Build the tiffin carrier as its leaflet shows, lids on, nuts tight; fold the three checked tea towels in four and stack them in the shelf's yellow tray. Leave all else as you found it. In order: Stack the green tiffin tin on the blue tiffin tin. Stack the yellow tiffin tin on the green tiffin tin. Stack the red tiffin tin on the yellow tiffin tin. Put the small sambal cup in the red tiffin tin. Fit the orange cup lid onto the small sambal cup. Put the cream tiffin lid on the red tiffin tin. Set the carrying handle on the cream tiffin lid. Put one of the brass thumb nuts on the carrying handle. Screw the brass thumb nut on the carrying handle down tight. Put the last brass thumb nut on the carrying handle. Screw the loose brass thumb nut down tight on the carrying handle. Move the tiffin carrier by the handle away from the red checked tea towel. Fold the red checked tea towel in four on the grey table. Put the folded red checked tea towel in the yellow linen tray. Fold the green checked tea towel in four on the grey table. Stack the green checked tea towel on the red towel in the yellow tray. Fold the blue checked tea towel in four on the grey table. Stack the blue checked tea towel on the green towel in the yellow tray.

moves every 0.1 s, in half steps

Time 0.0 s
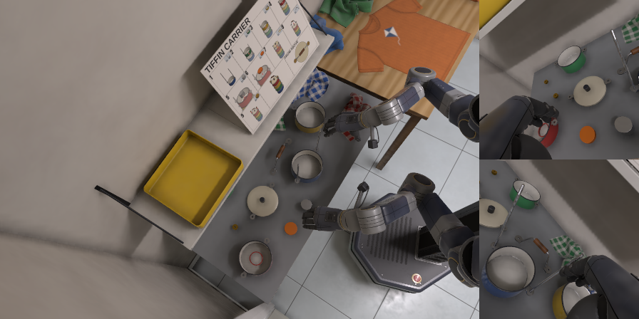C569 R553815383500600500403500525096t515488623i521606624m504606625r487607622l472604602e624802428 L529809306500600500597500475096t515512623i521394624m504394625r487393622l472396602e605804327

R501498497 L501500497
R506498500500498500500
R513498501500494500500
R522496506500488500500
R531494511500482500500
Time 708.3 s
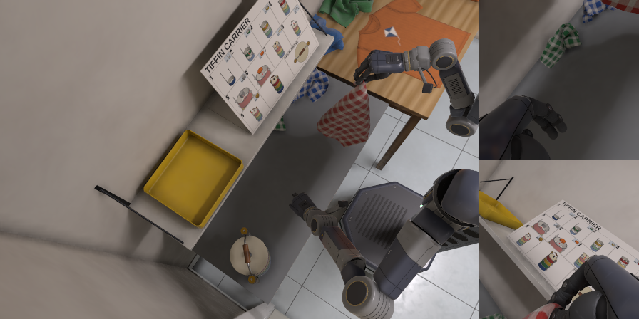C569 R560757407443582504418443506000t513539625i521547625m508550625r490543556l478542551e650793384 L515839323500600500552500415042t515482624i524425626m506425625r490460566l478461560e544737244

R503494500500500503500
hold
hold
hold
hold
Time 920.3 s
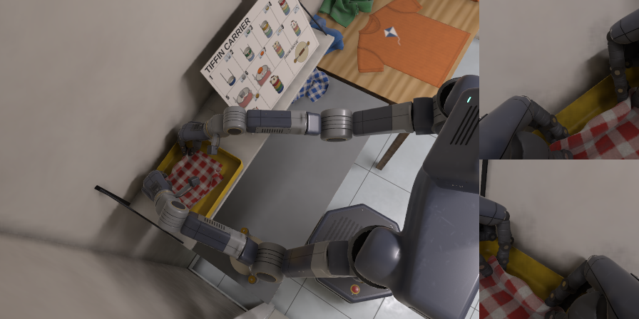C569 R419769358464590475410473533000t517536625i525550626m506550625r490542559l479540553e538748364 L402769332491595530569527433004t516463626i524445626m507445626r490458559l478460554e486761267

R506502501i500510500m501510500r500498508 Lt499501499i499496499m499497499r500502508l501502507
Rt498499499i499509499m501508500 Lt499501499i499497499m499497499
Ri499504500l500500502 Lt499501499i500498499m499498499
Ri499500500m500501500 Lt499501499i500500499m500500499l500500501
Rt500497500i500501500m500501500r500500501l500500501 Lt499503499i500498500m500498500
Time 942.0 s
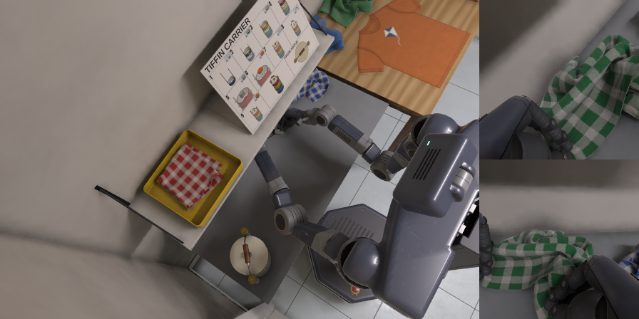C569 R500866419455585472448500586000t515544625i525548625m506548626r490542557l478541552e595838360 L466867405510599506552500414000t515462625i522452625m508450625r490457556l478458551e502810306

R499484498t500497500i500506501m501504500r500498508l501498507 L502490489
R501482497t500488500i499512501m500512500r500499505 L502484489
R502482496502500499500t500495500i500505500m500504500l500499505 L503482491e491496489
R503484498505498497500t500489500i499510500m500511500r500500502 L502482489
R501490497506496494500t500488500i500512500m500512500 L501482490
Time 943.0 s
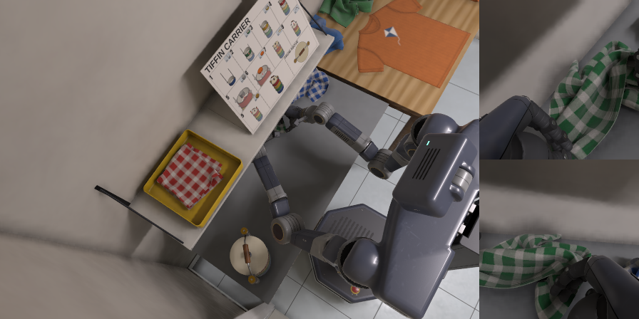C569 R500861419465591477444499583030t515524624i524569625m507569625r490541566l479539559e592838362 L467859399511599507552500415000t515462625i522452625m508450625r490457556l478458551e499813299

R502494496506496491500 L499494477501496497500
R502496496504498492500 L501496476
R501496497504498492500 L501498476502498499500
R499494496507496493500 L501498476
R501494497507496493500 L501498476500498500500
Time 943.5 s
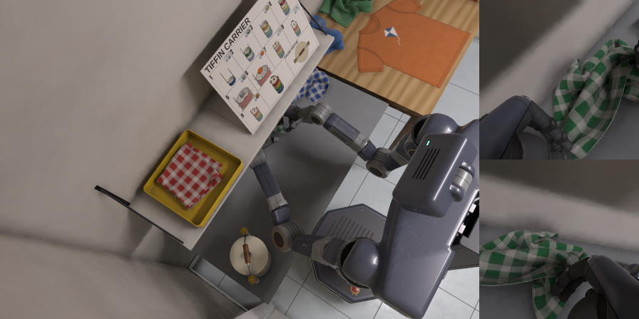C569 R500860418472594481442499581030t515524624i524569625m507569625r490541566l479539559e591837363 L466859392512599508554500416000t515462625i522452625m508450625r490457556l478458551e500817293

R501496497506496491500 L501498476501496497500
R502496496506496491500 L501496476
R502496496504496492500 L501498476
R501494497506496494500 L501498476500498500500
R501494497507496493500 L499498477502496499500
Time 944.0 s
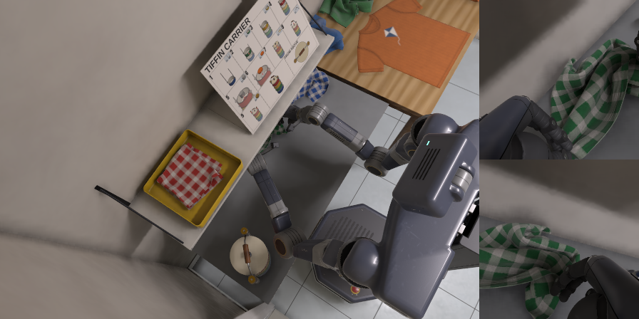C569 R500859418480597486438499579030t515524624i524569625m507569625r490541566l479539559e589837364 L466859386513599509556500417000t515462625i522452625m508450625r490457556l478458551e501820288

R502494496506496491500 L501498476
R502496496506496491500 L499496477500498500500
R501496497506496491500 L500498478499498498500
R501496497507496493500 L501498483501498497500
R502496496506496494500 L502498484502498499500
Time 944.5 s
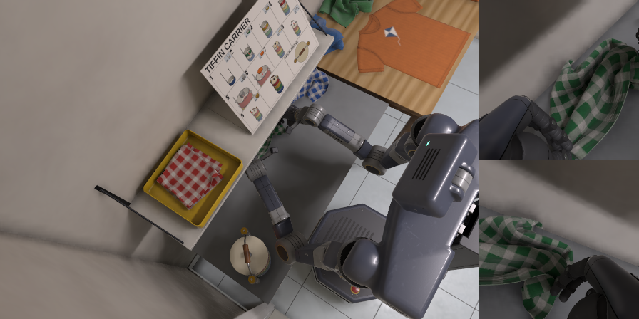C569 R501858418488599491436499576030t515524624i524569625m507569625r490541566l479539559e587836365 L466858381514599510558500419000t515462625i522452625m508450625r490457556l478458551e502823283

R502496496504496492500 L501498487
R501494497506498494500 L501498490
hold
hold
hold
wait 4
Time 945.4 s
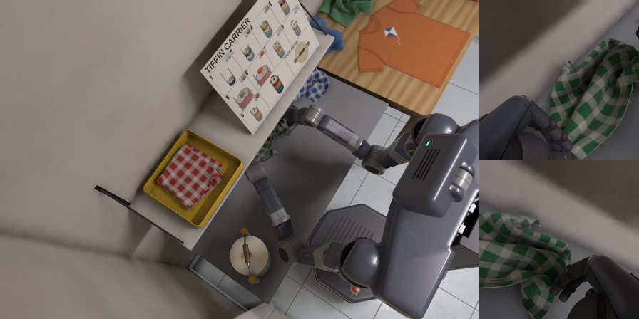C569 R501858417492599493435500576030t515524624i524569625m507569625r490541566l479539559e586836366 L465858379514599510558500419000t515462625i522452625m508450625r490457556l478458551e503824282

R503500498500504500500
R503502498500508500500
R502502496500514500500
R502502496500518500500
R502502496500520500500
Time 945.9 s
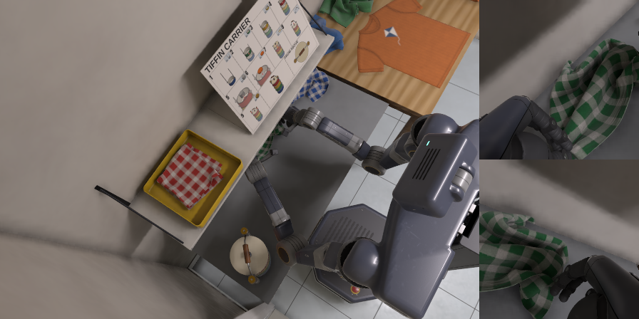C569 R501858417491599494442500582030t515524624i524569625m507569625r490541566l479539559e586836365 L465858379514599510558500419000t515462625i522452625m508450625r490457556l478458551e503824282

R501502494500520500500
R499502496500520500500
R501502497500520500500
R502502496500520500500
R501502494500520500500t500499500i500501500m500501500
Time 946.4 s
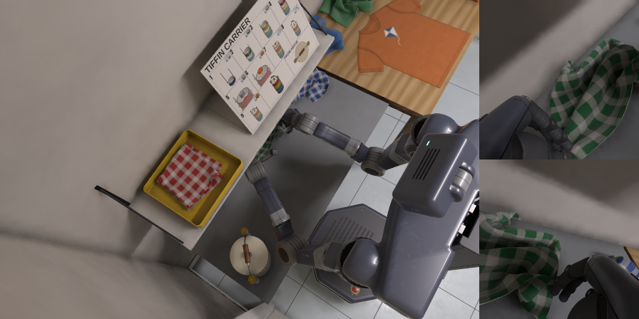C569 R501859416490599496459500591030t515524624i524569625m507569625r490541566l479539559e585836364 L465858379514599510558500419000t515462625i522452625m508450625r490457556l478458551e503824282

R501504494502518499500
R502504496500518500500
R502502496500520500500
R502504496500520500500
R502514496500514500500
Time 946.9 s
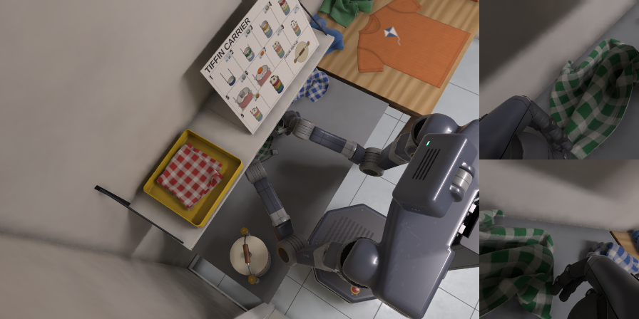C569 R501861415490599498477500597032t515524624i524570625m507570625r490541566l479539559e583835363 L465858379514599510558500419000t515462625i522452625m508450625r490457556l478458551e503824282

R501524497500508500500
R502526499500504500500
R502522499
R502516499
R502512499
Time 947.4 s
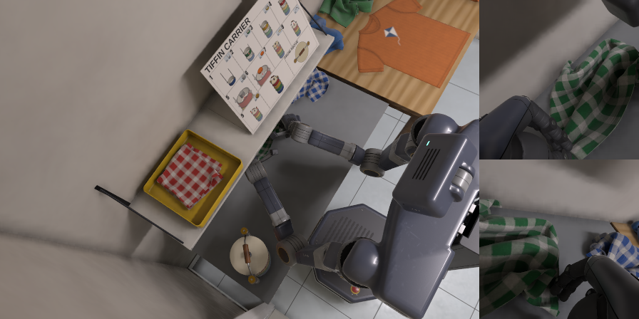C569 R501867415490599498481500598032t515524624i524570625m507570625r490541566l479539559e584835363 L465858379514599510558500419000t515462625i522452625m508450625r490457556l478458551e503824282

hold
hold
Rt500504500i500495500m500496500
Rt500505500
Ri500494500m500495500
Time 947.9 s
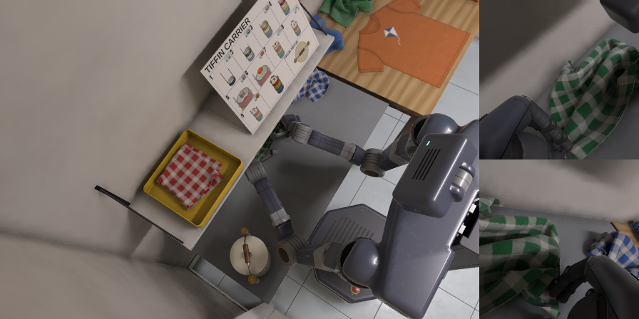C569 R501868415490599498481500598026t515526624i524567626m507568625r490541566l479539559e584836363 L465858379514599510558500419000t515462625i522452625m508450625r490457556l478458551e503824282

Rt500504500i500494500m500496500
Rt500504500i500494500m500496500
Rt500504500i500494500m500496501
Rt500504500i500494500m500496501
Rt500504500i499494499m500496500
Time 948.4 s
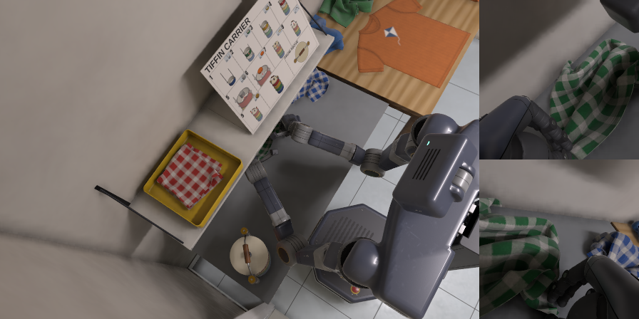C569 R501868415490599498481500598013t515532624i524558626m507562625r490541566l479539559e584836363 L465858379514599510558500419000t515462625i522452625m508450625r490457556l478458551e503824282

Rt500504500i499494500m500495500
Rt500504500i500494500m500495500
Rt500504500i500495500m500496500
Rt500504500i500493498m500495500
Rt500505500m500495500
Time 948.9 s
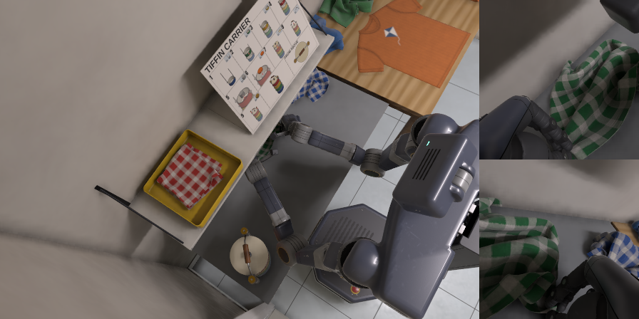C569 R501868415490599498481500598000t515537625i524550625m507554625r490541566l479539559e584836363 L465858379514599510558500419000t515462625i522452625m508450625r490457556l478458551e503824282

Rt500506500
Rt500507499i499497499m500496500
Rt500508499m500496500
Rt500507499m500495500 L502500499
Rt501512496i498496498m499498498r500500499
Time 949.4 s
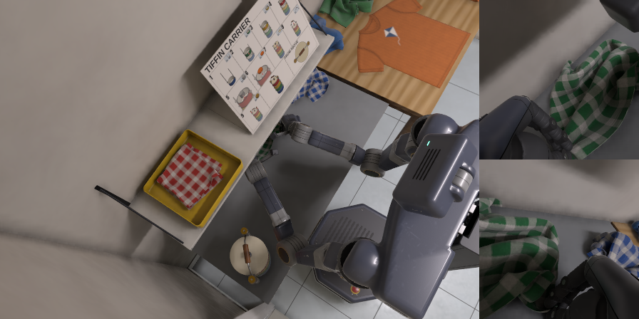C569 R501867415490599498481500598000t515539626i525550626m507549625r490541566l479539559e584836363 L465858379514599510558500419000t515462625i522452625m508450625r490457556l478458551e503824282

Rt502520492i496491496m499494496r500500497l500500497
Rt503526489i495488495m498491495
Rr500500497
Rr500500497l501501498
Ri497487495l501501498
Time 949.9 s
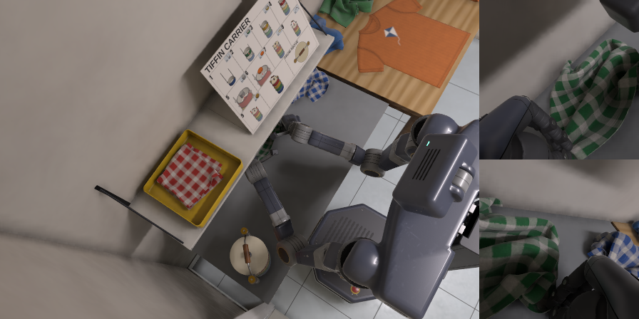C569 R501868415490599498480500598000t514542625i523551626m504546624r490541561l479540556e584836363 L465858379514599510558500419000t515462625i522452625m508450625r490457556l478458551e503824282

R503502501r500500497l501501498
Rl500500498
R502502499r500501497l500500498
Rl500500498
Rr500501498l500501498
Rr500501498
Rl500501499
Rr500501499
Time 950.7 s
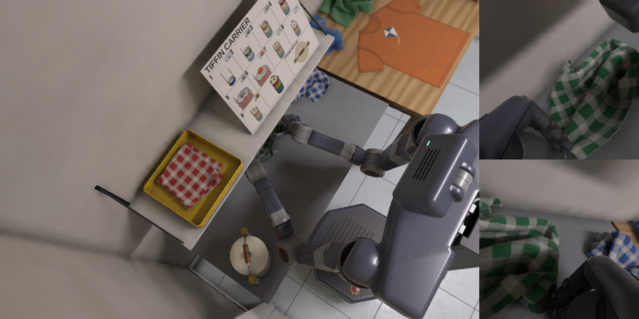C569 R501868415490599498481500598000t514542625i522551626m504546624r490542556l478542551e584836363 L465858379514599510558500419000t515462625i522452625m508450625r490457556l478458551e503824282

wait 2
R506498498500496500500 L506496494
R512494497503492501500 L512494489501500502500
R520486494503486501500 L517492486
R523480492504482502500 L521490481502498503500
R523478492504480502500t503520492i499489495m501495497 L525488476
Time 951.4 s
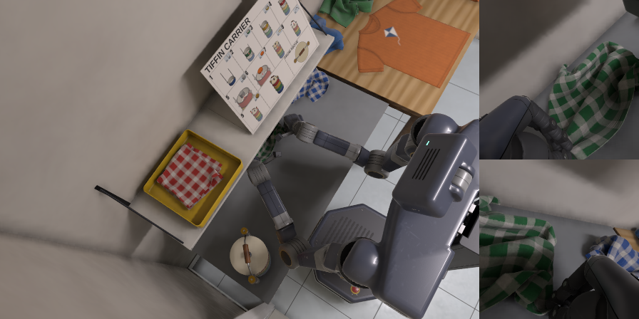C569 R505865414489599499471498596000t513542625i522550626m504546624r490542556l478542551e589837361 L468857377512599511559502419000t515462625i522452625m508450625r490457556l478458551e506826279

R522478490504478502500t503514495i500492497m502498499r499501499l500500499 L528488474502500503500
R523478492504478502500t502512496i499493497m502499499 L528486474502500503500
R525478491503480501500 L530488473502500503500
R525478491503480501500 L530486473502500503500
R525478491501480502500 L530486473502502503500e522512478
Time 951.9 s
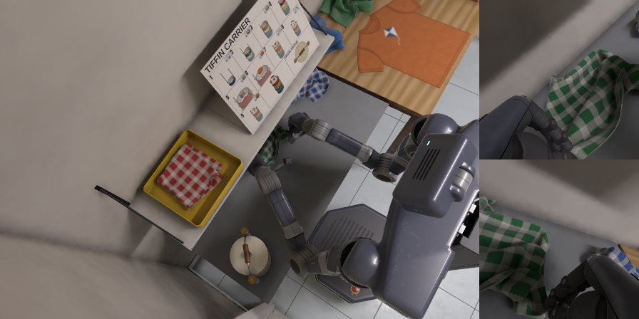C569 R511860412488599500452495588000t514543625i525551626m506548624r489543555l478542550e596839358 L476853370509599514559506419000t515462625i522452625m508450625r490457556l478458551e513832273

R525478491502478503500 L527486472502500503500
R525478491504478502500 L527484472502500503500
R525478491504480502500 L529484471502500503500
R527478490504480502500 L527484472503500505500
R528478488504478502500 L527484472503500505500
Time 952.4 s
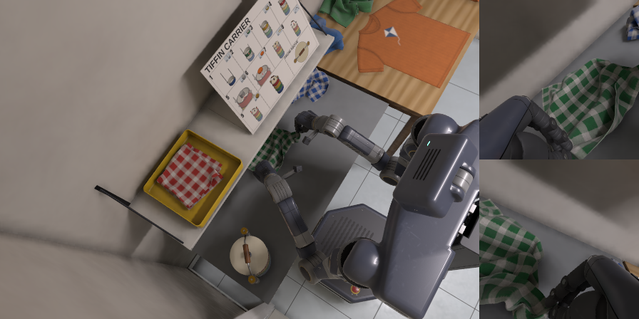C569 R517854409486599500436491576000t514543625i525551626m506549624r489543555l478542550e603839354 L483849362505598517559510420000t515462625i522452625m508450625r490457556l478458551e522835267

R530478487502478503500 L529482471504500502500
R530476487502478503500 L529482471504502502500
R529476486503478505500 L527480472505502504500
R531476485503478505500 L526480471505500504500
R533476485503478505500 L526480471504500502500
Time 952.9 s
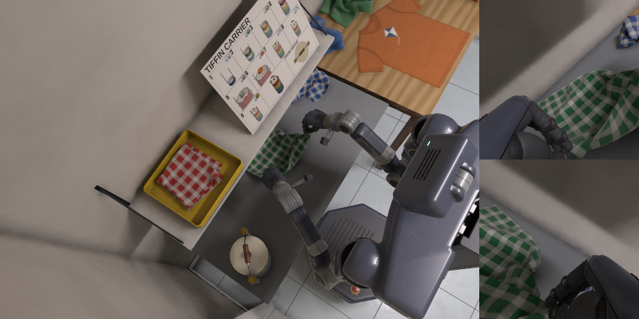C569 R525847406482598500422486561000t514543625i525551626m506549624r489543555l478542550e609839350 L490844355502598521558516420000t515462625i522452625m508450625r490457556l478458551e535838264

R533476485503478505500 L526480471502500503500
R532478486503480505500 L526480471503500505500
R531478485503478505500 L527482472505500504500
R532476483503478505500 L526480471505500504500
R533476485503478505500 L526480471504500502500
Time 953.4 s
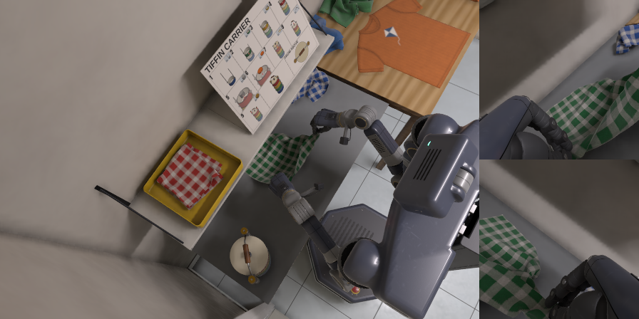C569 R534841402477597500412480543000t514543625i525551626m506549624r489543555l478542550e612839345 L497839347499597525557521421000t515462625i522452625m508450625r490457556l478458551e550839262

R532476486503478505500 L526482473504500502500i498510496
R529478486503480505500 L522484476504500502500
R527480487503482505500 L518486481504500502500
R522484490502484503500 L513490484
R516488492501488502500 L511494488501500502500
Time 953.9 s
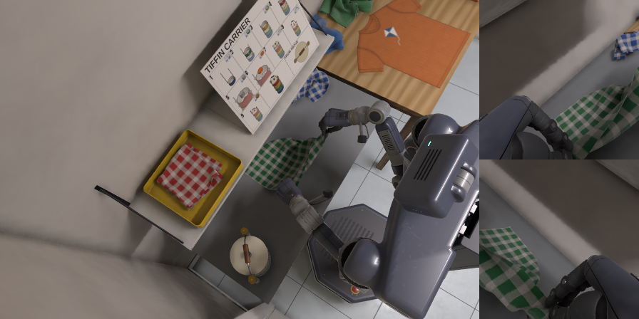C569 R541835398473596498407474525000t514543625i525551626m506549624r489543555l478542550e612838343 L502835341497596528557525422000t515463625i523453625m508450625r490457556l478458551e562837261

L507496493
R503496498 Lm497511494
hold
hold
hold
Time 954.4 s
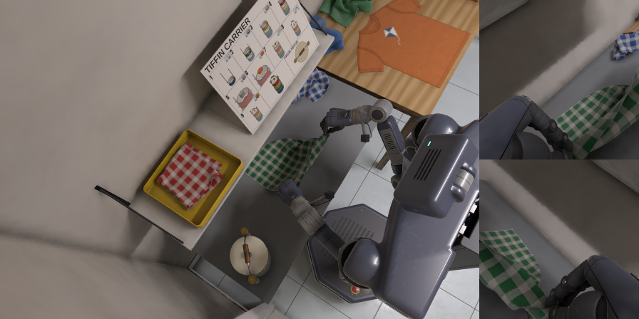C569 R542834398473596498406474523000t514543625i525551626m506549624r489543555l478542550e611838344 L503834340496596528557525422000t515463625i523453625m508450625r490457556l478458551e563837261

R502498499 L502496499
R502490499e500490500 L502490499e505490504
R502478499e500478500 L502478499e508476504
R502466499e502466499 L501468497e506466501
R501458497e500460500 L502458499e499460498
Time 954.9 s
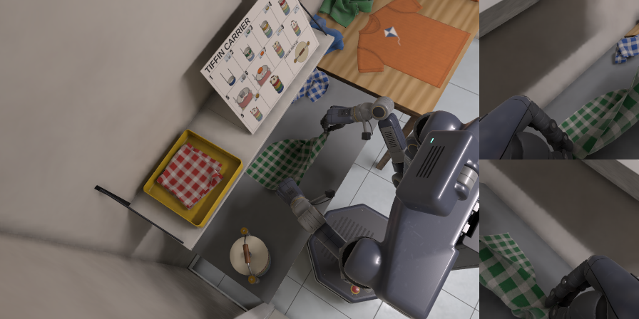C569 R542829398473596498406474523000t514543625i525551626m506549624r489543555l478542550e611834344 L503829340496596528557525422000t515463625i523453625m508450625r490457556l478458551e564833262

R501450497e495458503 L502450499e493458500
R502446499e493458507 L501446497e487460499
R502450499e496460505 L501450497e490460499
R502456499e498460501 L502454499e497460499
R502458499e500460500 L502458499e500460500
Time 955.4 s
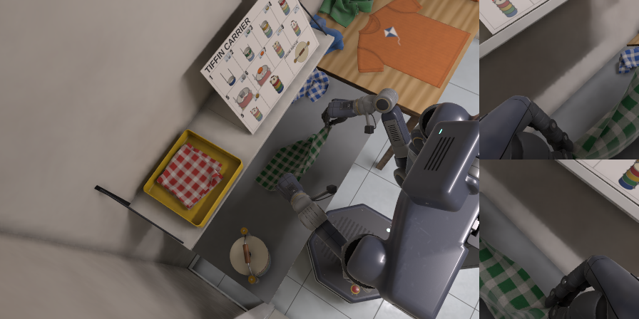C569 R542817398473596498406474523000t514543625i525551626m506549624r489543555l478542550e610823345 L503816341496596529557525422000t515463625i523453625m508450625r490457556l478458551e561822262

R502460499e502460499 L502460499e504458499
R501460497e502458499 L502460499e503458501
R501458497e502458499 L501458497e500458500
R502456499e500458500 L501456497e499458498
R502456499e500458500 L502458499e502458499
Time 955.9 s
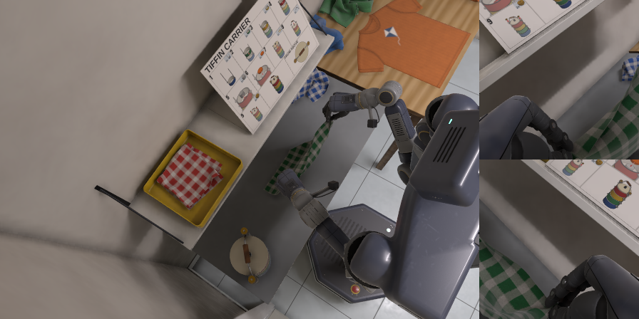C569 R542804398473596498406474523000t514543625i525551626m506549624r489543555l478542550e610811345 L503804340496596528557525422000t515463625i523453625m508450625r490457556l478458551e561810262

R503458498e501458497 L502458499e503458501
R503458498e500458500 L502456499e500458500
R502456499e500458500 L502456499e500458500
R501458497e500458500 L502458499e502458499
R501460497e502458499 L501460497e504458499
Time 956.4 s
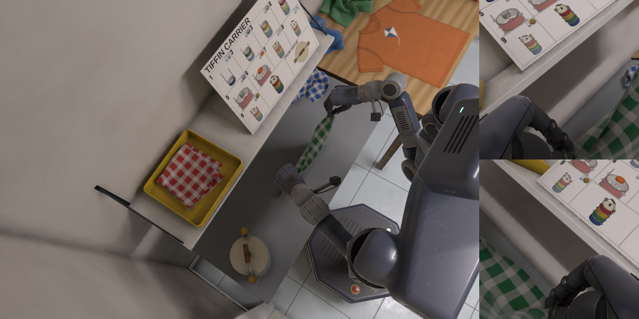C569 R542792398473596498406474523000t514543625i525551626m506549624r489543555l478542550e610799345 L503792341496596528557525422000t515463625i523453625m508450625r490457556l478458551e561798262

R501458497e500458500 L502458496e502458499
R502460499e501458497 L503460498e506458498
R502470499e509458492 L502470499e516454499
R503482498e507470493 L502482499e514468500
R503492498 L502492499
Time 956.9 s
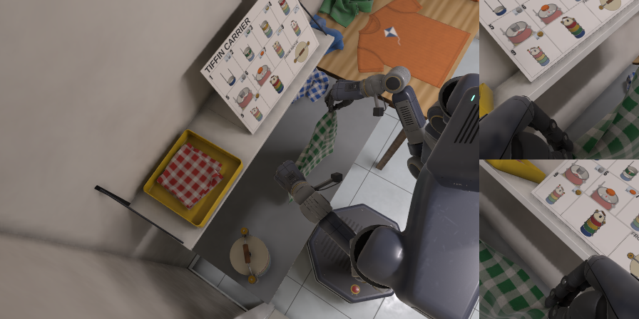C569 R542785398473596498406474523000t514543625i525551626m506549624r489543555l478542550e612788344 L503785341496596528557525422000t515463625i523453625m508450625r490457556l478458551e564787262

R502496499
hold
hold
hold
hold
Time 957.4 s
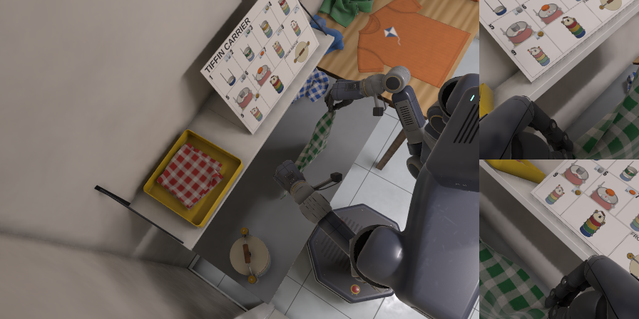C569 R542785398473596498406474523000t514543625i525551626m506549624r489543555l478542550e611789344 L502785341496596529557525422000t515463625i523453625m508450625r490457556l478458551e563787262

hold
hold
hold
hold
hold
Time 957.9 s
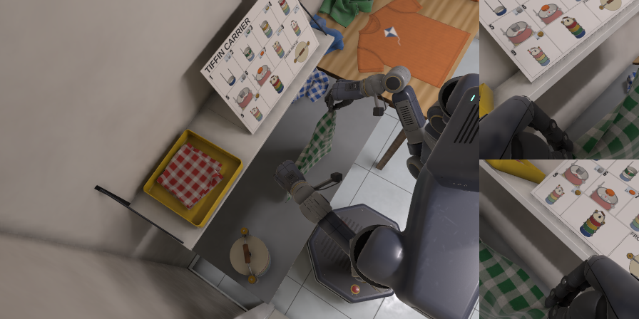C569 R542785398473596498406474523000t514543625i525551626m506549624r489543555l478542550e611789344 L503785341496596528557525422000t515463625i523453625m508450625r490457556l478458551e563787262

hold
hold
hold
hold
hold
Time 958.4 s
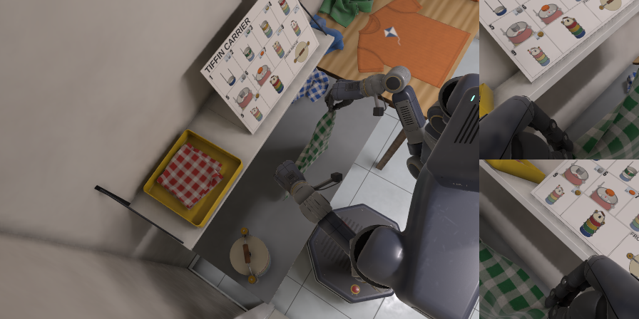C569 R542785398473596498406474523000t514543625i525551626m506549624r489543555l478542550e611789344 L503785341496596528557525422000t515463625i523453625m508450625r490457556l478458551e563787262

hold
hold
hold
hold
hold
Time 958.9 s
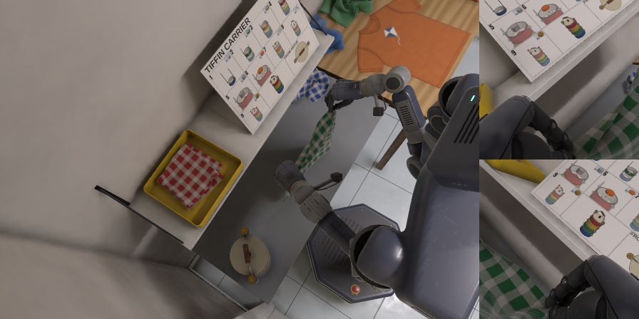C569 R542785398473596498406474523000t514543625i525551626m506549624r489543555l478542550e611789344 L503785341496596528557525422000t515463625i523453625m508450625r490457556l478458551e563787262

hold
hold
hold
hold
hold
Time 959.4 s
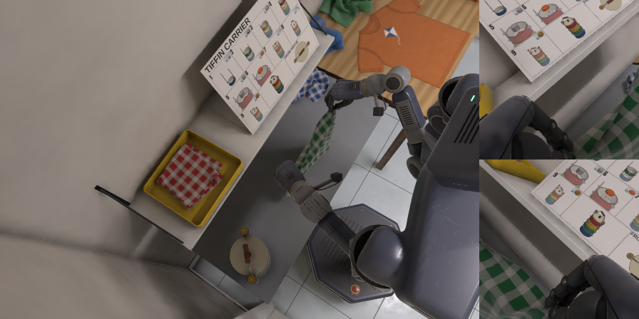C569 R542785398473596498406474523000t514543625i525551626m506549624r489543555l478542550e611789344 L503785341496596528557525422000t515463625i523453625m508450625r490457556l478458551e563787262

hold
hold
hold
hold
hold
hold
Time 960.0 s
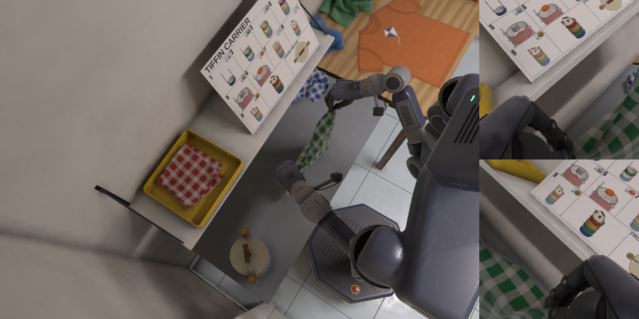C569 R542785398473596498406474523000t514543625i525551626m506549624r489543555l478542550e611789344 L503785341496596528557525422000t515463625i523453625m508450625r490457556l478458551e563787262

hold
hold
hold
hold
hold
R513500491501496497500 L512500489499502498500
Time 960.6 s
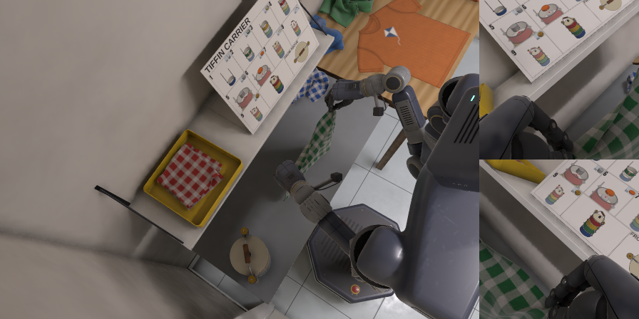C569 R542785398473596498406474523000t514543625i525551626m506549624r489543555l478542550e611789344 L503784341496596528557525422000t515463625i523453625m508450625r490457556l478458551e563787262

R525504483499494496500 L524504482496504498500
R538508475500490493500 L537506473493508497500
R549508470499488491500 L547508466492510496500
R553510467501486490500 L552510463492510496500
R553512465499484488500 L554512462489510495500
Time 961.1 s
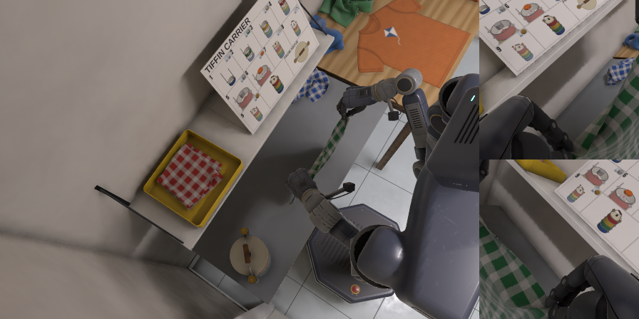C569 R554787390481598495402482512000t514543625i525551626m506549624r489543555l478542550e614787338 L514787332502597522551518416000t515463625i523453625m508450625r490457556l478458551e576783260

R556512465498486487500 L554512462489512495500
R554510466499486488500t502512496 L551512461489512495500
R553512465499484488500t502514495i497491497m499495498 L551512461489512495500
R554512466499484488500t502517494i497490496m499494497 L551514461491510494500e555458478
R554516466499486488500t502519493i496489496m499493497 L552516463491510494500e556452475
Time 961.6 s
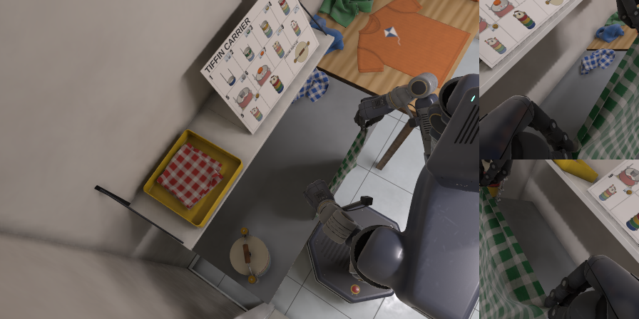C569 R569791381493599493400493498000t515543625i525551626m506548624r489543555l478542550e618785330 L529791322509599513542508410000t515462625i524453625m508450625r490457556l478458551e592773254

R553522467498486487500t503521491i496488495m499493496 L551520464489510495500e549448470
R546534472499488488500t503523490i495487494m499492495 L543532467489510495500e543448467
R538546477499492491500 L534544472491508497500e535452470
R526556485499496491500 L526556481493504497500
R516562492500498493500 L514562488493502497500
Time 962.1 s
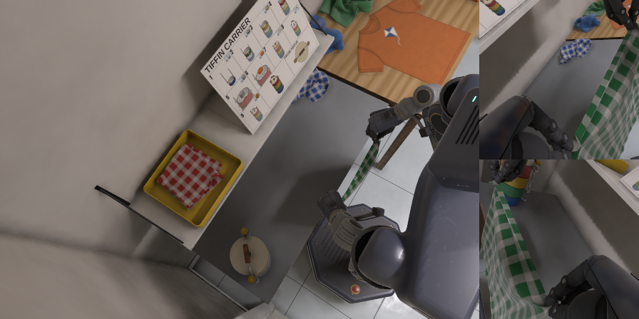C569 R579802374502600491400501490000t515545624i525553626m504547624r489543555l478542550e625778319 L539802314513599504536499407000t515462625i524453625m508450625r490457556l478458551e603759246

R508566497501498494500i495485494 L506566494
R504568499t503520491 L502568496497500499500
R504568499502500496500 L502568496496500498500e498502501
R506568498503500493500 L502566496494500499500e496506505
R504568499 L502566496e495508503
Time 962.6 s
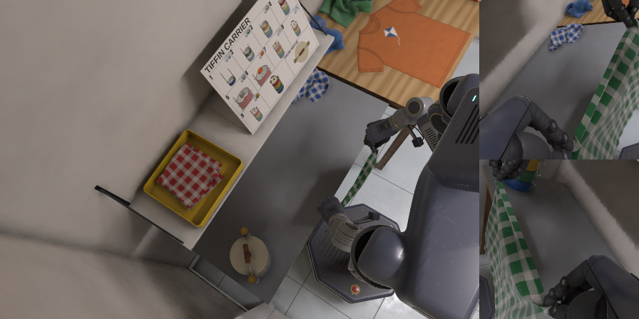C569 R581820373507599491401506489000t515546624i527552626m504547623r489543555l478542550e630773313 L541820313515599500536494407000t515462625i524453625m508450625r490457556l478458551e602759245

R504568499502500496500 L501568497497500499500e492512503
R501566502502502496500 L499566498497500499500e488516503
R496564505 L494564502497498499500
R486554514502504499500 L483554507498496501500
R476542521503508501500 L471542514501496502500
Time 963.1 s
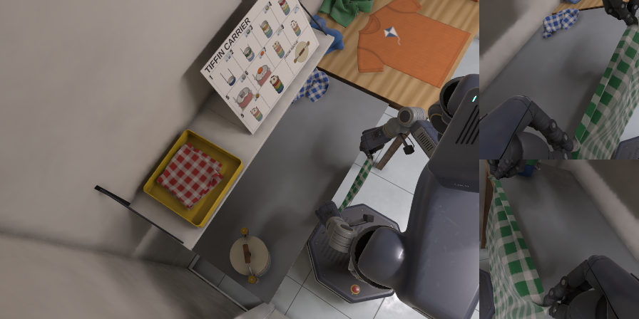C569 R580837374508599491401507491000t515546624i527552626m504547623r489543555l478542550e630774314 L540837314516599498537492407000t515462625i524453625m508450625r490457556l478458551e599763246

R469530525502508503500 L464530522504494502500
R469520525502508503500 L464520522504494502500
R479510516 L476510514
R493504507 L489502505501498502500
hold
